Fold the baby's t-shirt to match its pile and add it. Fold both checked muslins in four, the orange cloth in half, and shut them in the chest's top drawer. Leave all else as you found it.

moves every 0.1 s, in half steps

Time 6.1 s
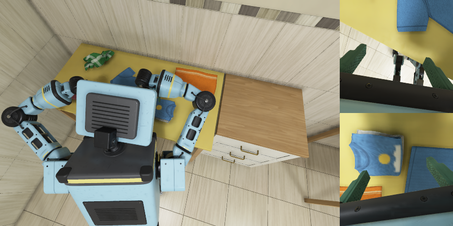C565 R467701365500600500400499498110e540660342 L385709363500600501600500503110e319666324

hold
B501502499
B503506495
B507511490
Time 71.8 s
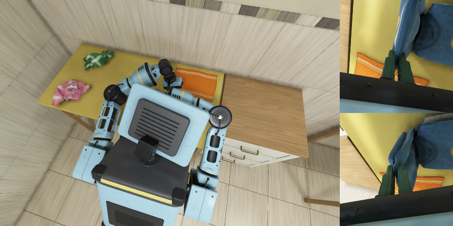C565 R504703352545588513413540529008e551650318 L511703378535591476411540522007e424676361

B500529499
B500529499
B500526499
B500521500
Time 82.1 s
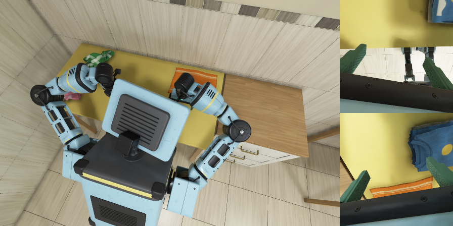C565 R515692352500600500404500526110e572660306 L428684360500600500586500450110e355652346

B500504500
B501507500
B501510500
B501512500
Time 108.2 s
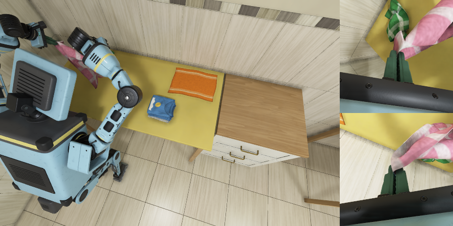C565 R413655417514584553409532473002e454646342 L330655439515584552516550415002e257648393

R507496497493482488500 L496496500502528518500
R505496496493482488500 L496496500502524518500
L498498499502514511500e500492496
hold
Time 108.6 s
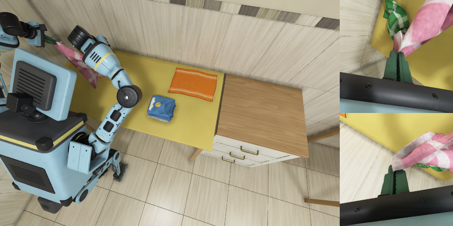C565 R414654416514585551416537461002e454646341 L330654439514585551495552415002e258647393

R500500500500500500500
hold
hold
hold
hold
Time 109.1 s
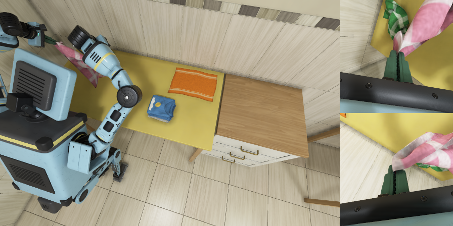C565 R414654416514585551416537461002e454646341 L330654439514585551495552415002e258647393

hold
hold
B500498500
B500494500
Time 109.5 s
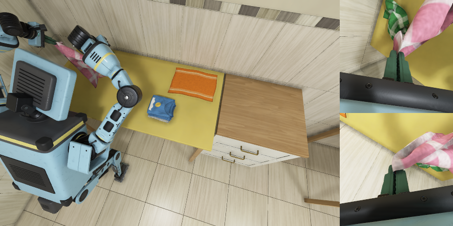C565 R414654416514585551416537461002e454646341 L330654439514585551495552415002e258647393

B499487500
B499480500
B499475500
B499471499
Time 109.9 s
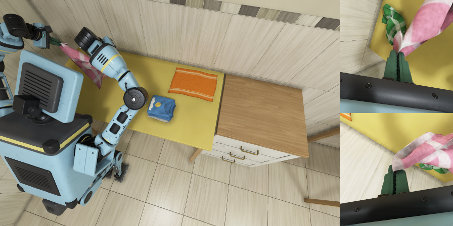C565 R423654413514585551416537461002e462646339 L339654436514585551495552415002e265647390

B498468499
B498467500
B499466500
B499468499
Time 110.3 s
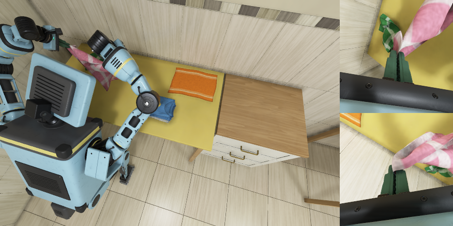C565 R437654408514585551416537461002e476646334 L353654432514585551495552415002e279647386

B499471499
L497500501500502500500 B499475500
B499480500
B499486500
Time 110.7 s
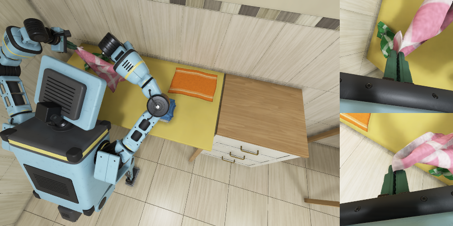C565 R448654405514585551416537461002e487646331 L364654429515585551494552415002e290647383

B499493500
hold
hold
hold
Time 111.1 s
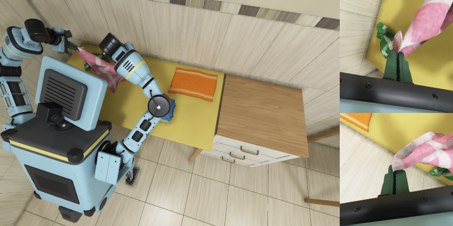C565 R448654405514585551416537461002e488646330 L364654428515585551494552415002e292647382

hold
hold
hold
hold
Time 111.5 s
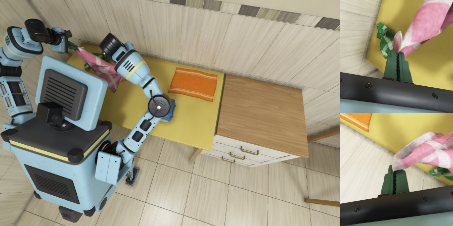C565 R448654405514585551416537461002e488646330 L364654428515585551494552415002e292647382

hold
hold
hold
hold
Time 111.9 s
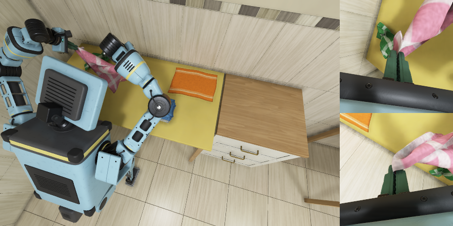C565 R448654405514585551416537461002e488646330 L364654428515585551494552415002e292647382

hold
hold
hold
hold
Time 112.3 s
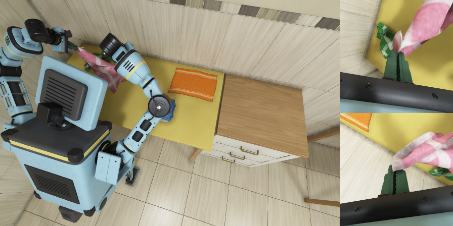C565 R448654405514585551416537461002e488646330 L364654428515585551494552415002e292647382

hold
hold
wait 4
R502530501497510508500 L500522500496494500500
R502560504493522515500 L500544500491488496500
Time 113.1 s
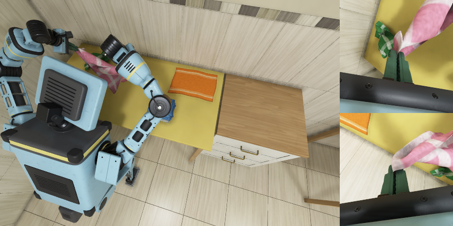C565 R448659405513586549412533466002e489647330 L364657428514586550497550414002e292647382

R505572508492526516500 L501554506489488495500
R505568508492524516500 L501552506489488495500
R506562509493524515500 L501550506491486496500
R506560509493526515500 L501548506491486496500
